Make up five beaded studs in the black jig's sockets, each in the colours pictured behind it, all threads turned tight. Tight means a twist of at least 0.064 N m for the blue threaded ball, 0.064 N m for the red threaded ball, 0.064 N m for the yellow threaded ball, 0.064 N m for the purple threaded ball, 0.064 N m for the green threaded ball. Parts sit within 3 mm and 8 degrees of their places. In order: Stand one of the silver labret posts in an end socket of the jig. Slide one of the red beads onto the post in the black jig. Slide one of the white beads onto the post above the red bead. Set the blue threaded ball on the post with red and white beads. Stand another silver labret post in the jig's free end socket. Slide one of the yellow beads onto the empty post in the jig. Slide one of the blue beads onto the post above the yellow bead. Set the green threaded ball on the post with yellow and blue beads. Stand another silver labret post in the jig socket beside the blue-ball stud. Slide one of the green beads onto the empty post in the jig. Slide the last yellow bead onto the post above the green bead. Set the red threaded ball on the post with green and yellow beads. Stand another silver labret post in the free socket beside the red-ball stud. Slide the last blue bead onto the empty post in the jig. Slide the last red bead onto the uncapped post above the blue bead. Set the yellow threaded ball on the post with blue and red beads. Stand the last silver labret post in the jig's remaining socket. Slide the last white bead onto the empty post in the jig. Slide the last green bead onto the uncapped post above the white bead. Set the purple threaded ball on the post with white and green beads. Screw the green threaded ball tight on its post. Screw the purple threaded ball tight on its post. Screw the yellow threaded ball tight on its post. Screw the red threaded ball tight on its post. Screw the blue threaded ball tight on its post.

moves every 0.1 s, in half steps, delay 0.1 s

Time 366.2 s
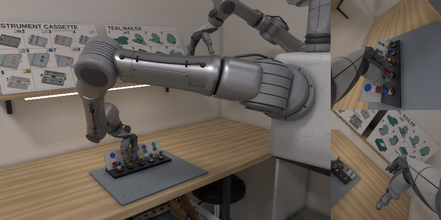C513 R536516545500600500427500568104t509490633i525612635m507613635r489613631e626489573 L461613503500600499475499403018t516466634i525433636m507432635r489454562e463508411

L504496502501390502500r500502507
L501498502501390502500r500501505e513478542
L500498500501390502500e500520527
L503502493498390501500r500500502e492558527
L503502493497390502500e498558550
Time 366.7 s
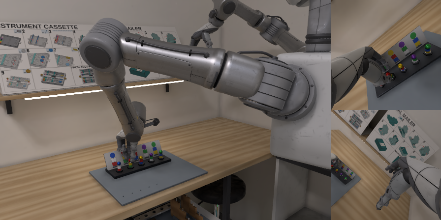C513 R537516546500600500427500568104t509490633i525612635m507613635r489613631e626489573 L461613504501600501561500421020t516467634i526431636m507431635r489457570e465504417

L504502495497390502500
L506500501497390502500e523522596
L504498502497390502500
L504498502498390501500e531522590
L504500499498390501500
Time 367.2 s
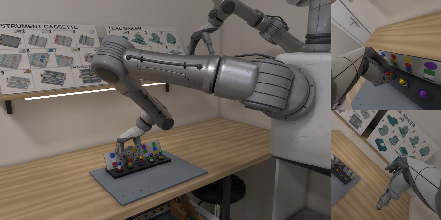C513 R537516545500600500427500568104t509490633i525612635m507613635r489613631e626489573 L461613503500600501599499510020t516467634i526431636m507431635r489457571e467513433

L504498499498394501500e530528571
L504498499497420500500e527516557
L503498500498448501500
L504500499498462501500e521504537
L503502498499464498500e553450568
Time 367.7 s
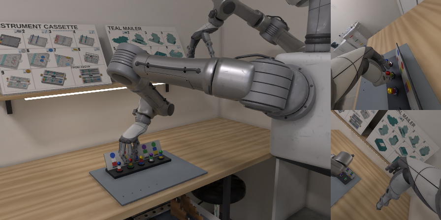C513 R537516546500600500427500568104t509490633i525612635m507613635r489613631e626489573 L461613503500600500562500578020t516467634i526431636m507431635r489457571e474517448

L499498498500464500500e570432583
L497490502501466502500e564452570
L500494500500478500500e539484541
hold
hold
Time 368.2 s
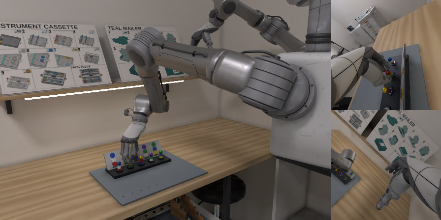C513 R537516546500600500427500568104t509490633i525612635m507613635r489613631e626489573 L461613504500600500537500593020t516467634i526431636m507431635r489457571e486505462

hold
L501498494500502500500t500498500i500502500m500502500
L501498494500504500500t501495500i500506500m500505500
L499498496500506500500t501495500m500505500
L500500497500506500500t501495500i500506500m500506500
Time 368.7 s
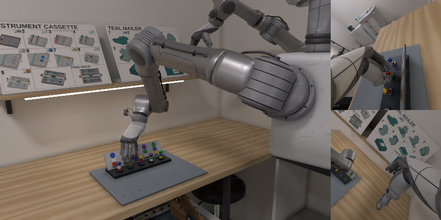C513 R537516545500600500427500568104t509490633i525612635m507613635r489613631e626489573 L461613503500600500538500593016t516466634i526433636m507433636r489457571e487504462

L500500497500504500500t500499499i500502499m500501499
L500498497500504500500t500494498i499503498m500502498r500500499
L500498497500504500500t501490497i499504498m500503498r500500497
L500498497500512500500t501492498i499503499
L500498497500550500500t500495499m500503500r500500497
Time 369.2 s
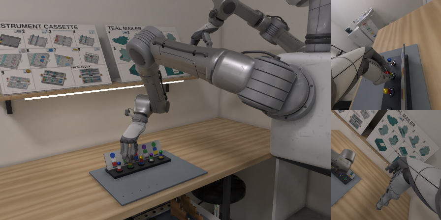C513 R537516545500600500427500568104t509490633i525612635m507613635r489613631e626489573 L461613503500600500542500591008t517462634i525438635m507437635r489457570e487504462

L499500496500588500500t500496499r500500497e483474468
L503500493500608500500t500495498m499503499r500500497e449494431
L504500495502614499500t500493498r500500497e419530395
L502500496503614498500t500492497i500504499m500503498r500499497e412548371
L502500496503614498500t500492498r500499497e425550369
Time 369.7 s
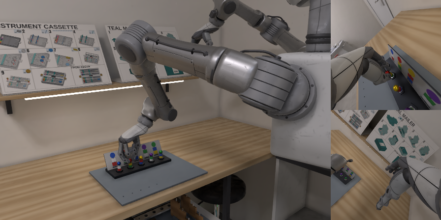C513 R537516546500600500427500568104t509490633i525612635m507613635r489613631e626489573 L461613503500600498592501538008t517461634i525438635m506437635r489457565e477502449

L502498496502614499500t500492498r500499497e445538380
L502498496503614500500t500492498i499504499m500504499
L502500496503614498500t500492498r500499498e473508399
L502500496503614498500t500492497m499505498
L499498496503614498500t500492498r500499499e491496435
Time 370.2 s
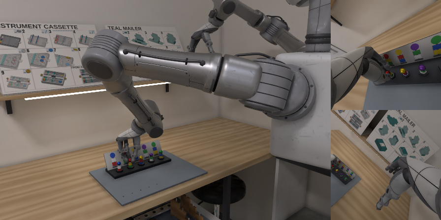C513 R537516545500600500427500568104t509490633i525612635m507613635r489613631e626489573 L461613503500600498573499432007t517461634i526438635m507437635r489455561e463509415

L499498496502614499500t500491497r500499499
L500498497502614499500t500491498
L499498498500614497500t500491497
L499498498500614497500t500492498i499505499e503512547
L500496500500614497500t500492497e498544550
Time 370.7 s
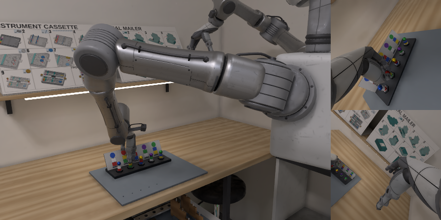C513 R536516545500600500427500568104t509490633i525612635m507613635r489613631e626489573 L461613503499600499488499401007t517461634i526438635m506438635r489454560e463506412

L499500496499614498500t499492497i499505498e497572551
L498500497499614498500t499492497e503582564
L498500497497612500500t499491497
L500498497497604500500t499491498m500503499
L503498500497568500500t499491498
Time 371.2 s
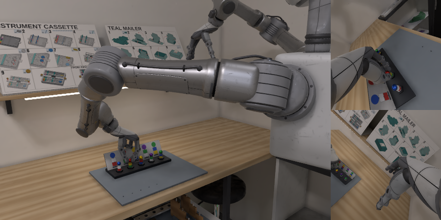C513 R536516545500600500427500568104t509490633i525612635m507613635r489613631e626489573 L461613502499600501408500460006t517461634i526439635m506438635r489454560e464520427

Lt499491497i499504499
L502498496t499491497
Lt499492497
Lt499492497
Lt499492497
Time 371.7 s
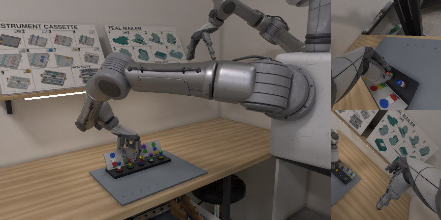C513 R537516545500600500427500568104t509490633i525612635m507613635r489613631e626489573 L461613502500600500401500488007t517461634i526438635m506437635r489454560e467523435

Lt499494498i499503499m500503499
L502498499500496500500t500498500i500501500m500501500
L502498499500490500500t500501500i500499500m500499500
L502498499500478500500
L503498498500462500500t500501500i500499500m500499500
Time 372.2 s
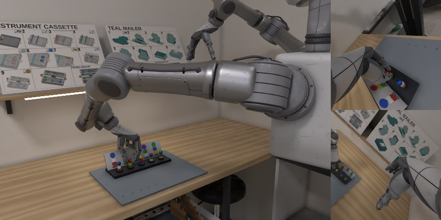C513 R537516545500600500427500568104t509490633i525612635m507613635r489613631e626489573 L461613503500600499401500485008t517462634i526438636m506437635r489454560e466523434

L503498498500432500500i500498500m500499500
L503498498501404502500t500503500i500496500m500496500
L503496498503392500500t499504500i500496500m500495500
L504494499503388500500t500503500r500500501
L503496500503388500500i500497500m500499500r500502505
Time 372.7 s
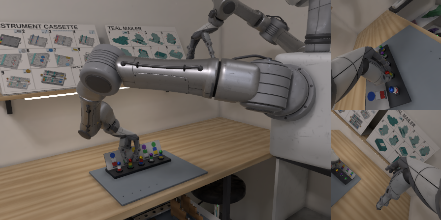C513 R536516545500600500427500568104t509490633i525612635m507613635r489613631e626489573 L461614503500600499432499427015t516465634i526434636m506433635r489454560e462516418

L504496502503390500500t500501500r500501506
L504496502501390502500i500499500r500501506
L504496502501390502500m501500500r500501506e519444545
L504496502502388503500r500501505e515472546
L500498497500388503500e504514537
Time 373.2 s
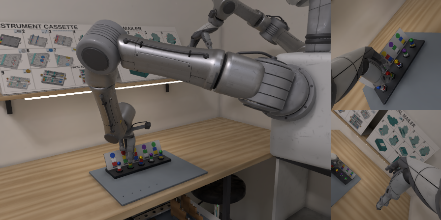C513 R536516545500600500427500568104t509490633i525612635m507613635r489613631e626489573 L461613504501600500526500403019t516467634i526431636m506432635r489456567e465502415

L501500494497390502500e495548531
L503502493497390502500
L505502497497390502500
L506498501498390504500
L506498501497390502500e528522593
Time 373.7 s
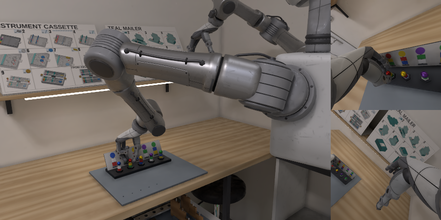C513 R536516545500600500427500568104t509490633i525612635m507613635r489613631e626489573 L461613503501600501596499471019t516467634i526432636m507432635r489456571e466509426

L503498500497390502500
L503498500497390502500e533528582
L504500499498392501500
L503498500498408501500e530522560
L506500498497424500500e553474580
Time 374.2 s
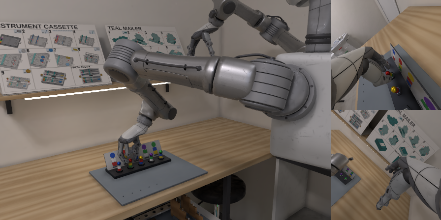C513 R537516545500600500427500568104t509490633i525612635m507613635r489613631e626489573 L461613503500600500576500565019t516467634i526432636m507432635r489456571e472515445

L503498498497432500500e587434603
L500492503500456503500e575450582
L501490504501482502500e535484536
hold
L497498495
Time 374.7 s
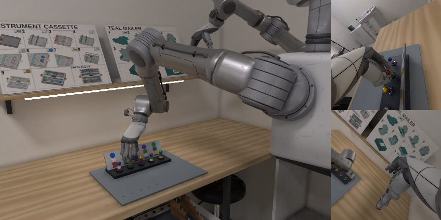C513 R537516546500600500427500568104t509490633i525612635m507613635r489613631e626489573 L462613504500600500536500593019t516467634i526432636m507432635r489456571e486505462

Lt500499500i500502500m500501500
L498498497500504500500t501496500i500506500m500504500
L498498497500506500500m500505500
L498498497500506500500t501496500i500506500m500505500
L500498497500504500500t501496500m500504500
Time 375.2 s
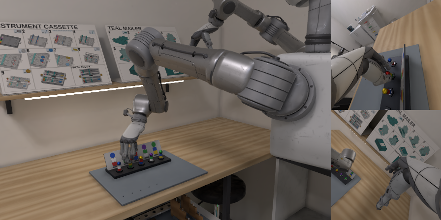C513 R537516545500600500427500568104t509490633i525612635m507613635r489613631e626489573 L461613503500600500538500592012t516464634i526436636m507435635r489456571e486505462

L500500497500504500500t500499500i500501500m500501500
L500500497500504500500t500495499i499502499m499502499r500500499
L500500497500506500500t501492497i499504498m499503498r500500497
L500500497501510502500t501492497
L500500497501544502500t500493498m500504499r500500497
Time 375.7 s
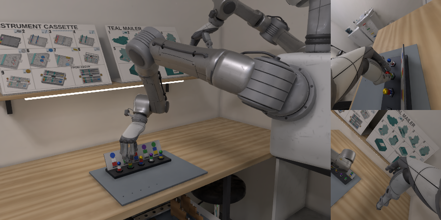C513 R537516545500600500427500568104t509490633i525612635m507613635r489613631e626489573 L461613503500600499542501591008t516462634i525439635m506437635r489456570e486505462

L501500494500586500500t500494499r500500497e485472471
L503500493499608498500t500494499r500500497e451492434
L504500495500612497500t500492498i499503499m500504498r500500497e421530397
L502502496503614498500t500491497i499504499m500505498r500499497e412550371
L499500496504614499500t500491497r500499497e432538379
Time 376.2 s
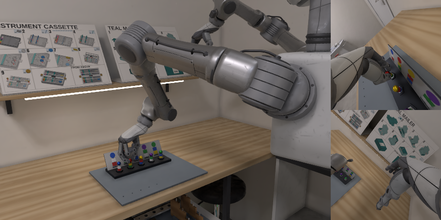C513 R537516546500600500427500568104t509490633i525612635m507613635r489613631e626489573 L461613503500600498592501539006t517461634i525440635m506437635r489456565e477502449

L499500496503614500500t500491497r500499497
L502500496502614499500t500491497r500499498e457526383
L502500496502612499500t500491498
L498500494503612498500t499492498r500499499
L498500494503614498500t499492498e490498434
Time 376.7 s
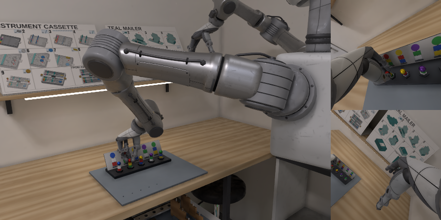C513 R537516545500600500427500568104t509490633i525612635m507613635r489613631e626489573 L461613503499600498581500441006t517461634i525440635m507438635r489454561e464509419

L498500494502614499500t499491497
L498500497502614499500t499491497
L498500497500614497500t499491497
L498498497500614497500t499492497e506506550
L497498500500614497500t499492497e502536555
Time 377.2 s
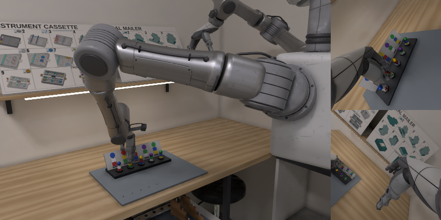C513 R537516545500600500427500568104t509490633i525612635m507613635r489613631e626489573 L461613503499600499490499401006t517461634i525440635m507438635r489454560e463506412

L499500498499614498500t499492497e497572551
L498498497499608498500t499491497e499586554
L495500493499570498500t499491497
L499500496499528498500t498492497
L502498499t498492498
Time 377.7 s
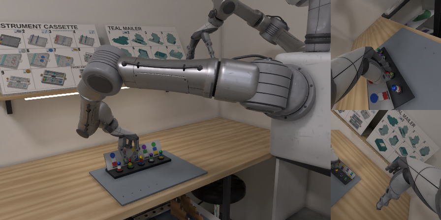C513 R536516545500600500427500568104t509490633i525612635m507613635r489613631e626489573 L460613502500600500415500448006t517461634i525440635m507438635r489454560e463519423

Lt498492498m500505498
Lt498493498i500503499m500504498
L502500499498496501500t499497499i500501500m500501499
L502500499498490501500t500500499i500499500m500499500
L502498499500480500500t500501500
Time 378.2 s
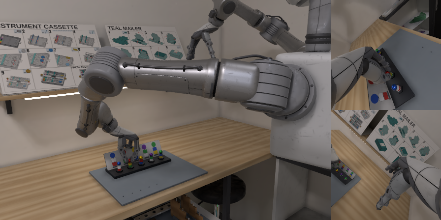C513 R536516545500600500427500568104t509490633i525612635m507613635r489613631e626489573 L461613502500600499414500448007t517462634i526440635m507437635r489454560e464518424

L502498499500466500500t500501500i500499500m500499500
L502500499501438502500t500501500i500499500m500499500
L503500498501410502500t500503500i500497500m500497500
L504498499501394502500t499504500i499495500m500496500
L504496499501390502500
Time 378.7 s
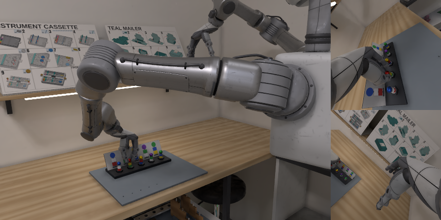C513 R536516545500600500427500568104t509490633i525612635m507613635r489613631e626489573 L461614503500600499445499416011t516464634i526438635m507435635r489454560e462514415

L506496501503390500500t500501500i500495500r500502504
L505496504503390500500r500503507
L502496503501390502500r500502508e515470546
L500498500500390503500t500501500r500501506e504508534
L502500496497390502500r500500504e493548525
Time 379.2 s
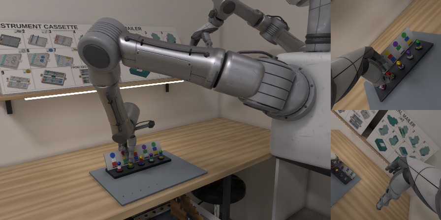C513 R537516545500600500427500568104t509490633i525612635m507613635r489613631e626489573 L461613504501600501542500409018t516466634i525432635m507432635r489457567e465502416

L504502495497390502500e495556542
L504502495497390502500
L504500499497390502500r500500501e522520594
L506498501498390504500
L505496504498390504500e531518590
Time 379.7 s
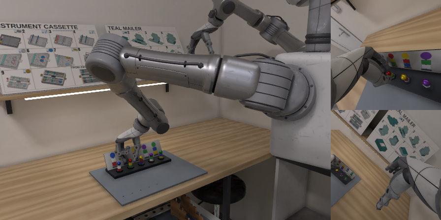C513 R536516545500600500427500568104t509490633i525612635m507613635r489613631e626489573 L460613503501600500599499487019t516467634i525432635m507432635r489457571e466511428

L504498502498390501500
L503498500498392501500e530530571
L503500498497412500500e528524561
L504500499497434500500e526510548
L504500499497446500500e545472564
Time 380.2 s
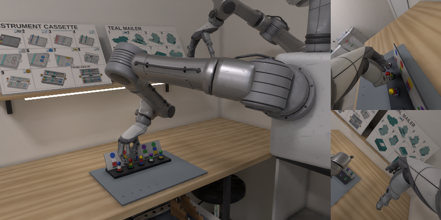C513 R537516545500600500427500568104t509490633i525612635m507613635r489613631e626489573 L461613503500600500568500573019t516467634i525432635m507432635r489457571e473516446

L503500498497450500500e579434596
L500492503501462502500e572442579
hold
hold
hold
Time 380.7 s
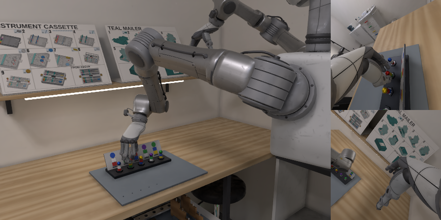C513 R537516546500600500427500568104t509490633i525612635m507613635r489613631e626489573 L461613504500600500537500593019t516467634i525432635m507432635r489457571e486506462

hold
hold
hold
hold
L502498499
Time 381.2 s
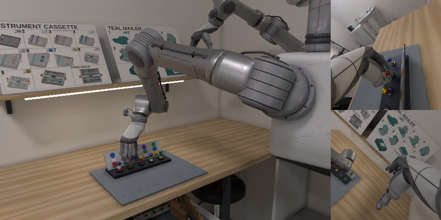C513 R537516545500600500427500568104t509490633i525612635m507613635r489613631e626489573 L461613503500600500537500593019t516467634i525432635m507432635r489457571e486506462

hold
hold
Lt500501500i500499500
L501498494t500498500i500503500m500504500
Lt501497500i500504500m500505500
L501498494500502500500m500505500
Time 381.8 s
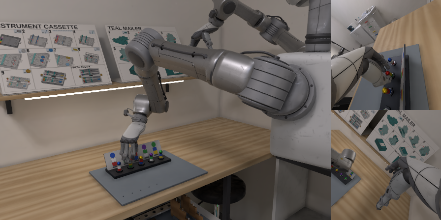C513 R537516545500600500427500568104t509490633i525612635m507613635r489613631e626489573 L461613503500600500537500593016t516466634i526434635m507435635r489457571e486506462

L502498496500504500500t500497500i500504500m500505500
L500498497500506500500t500497500i500504500m500503500
L500498497500506500500
L500500497500504500500t499500500i499500500
L502500499500512500500t500496499i500501500m500503499r500500498
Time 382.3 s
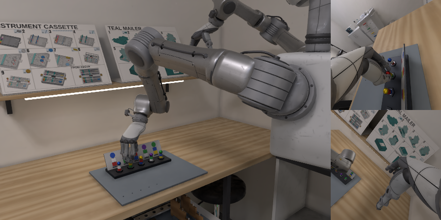C513 R537516545500600500427500568104t509490633i525612635m507613635r489613631e626489573 L461613503500600499541501591009t516464634i526438635m507438636r489457571e485505461

L502500499500548500500t500495498i500501499m500503498r500500497
L500500497500588500500t500494498i500502499r500500497e481476467
L504500495502610499500t500495499i499502499m500503499r500500497e450492428
L504500495502614499500t500494499i499503499r500500497e422530396
L501500494502614499500t500494498m500504498r500500497e416554376
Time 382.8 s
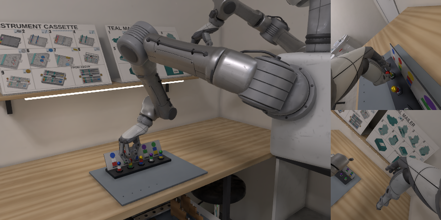C513 R537516546500600500427500568104t509490633i525612635m507613635r489613631e626489573 L462613503500600499588501547008t516462634i525438635m507439635r489457567e481501454

L499498496503612498500t500493498m500505498r500500497
L500498497503612498500t500493498r500499497
L502498496502614499500t500493498m500504498r500499497e462516390
L502498496502614499500t500493498
L501498494503614498500t500493498r500499498
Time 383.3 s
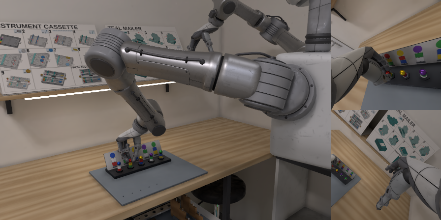C513 R537516545500600500427500568104t509490633i525612635m507613635r489613631e626489573 L462613503500600498580499440007t517462634i525438635m507439635r489456562e464508419

L498500494503614498500t500493498
L499498496503614498500t500493498r500499499
L499498498503612498500t500493498r500498499
L499498498503612498500t500493498e506488530
L499498498502614499500t500493498e507502556
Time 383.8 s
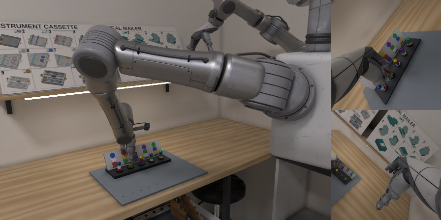C513 R536516545500600500427500568104t509490633i525612635m507613635r489613631e626489573 L461613503499600500500500400007t517462634i525438635m507439635r489454561e463507410

L499496498499614498500t500493498e502536555
L499496498499614498500t500493498e498568553
L497500495499614498500t500493498e501584565
L498500497499612498500t500493498
L499498498497604500500t500493498e523568592
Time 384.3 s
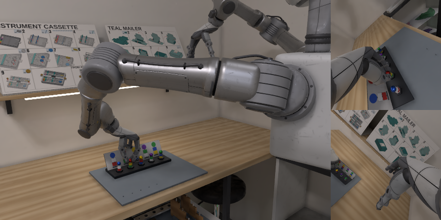C513 R536516545500600500427500568104t509490633i525612635m507613635r489613631e626489573 L461613502499600501409500459007t517462634i525438635m507439635r489453560e464519427

L503498500497568500500t500494498
Lt500494498
Lt500493498
Lt499497499i500502499m500502499
Lt499497499r500501501
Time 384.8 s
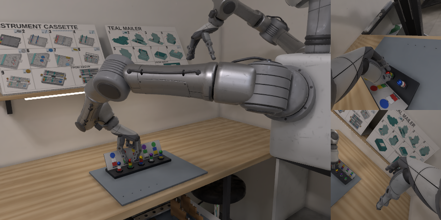C513 R537516545500600500427500568104t509490633i525612635m507613635r489613631e626489573 L461613503500600500401500488007t517462633i525438635m507439635r489453560e466524434

Lt499496499
Lt500497499i500501500m500502500
L502498499500496500500t500499500m500501500r500499500
L502498499500490500500t500501500i500499500m500499500r500499499
L500498497500478500500
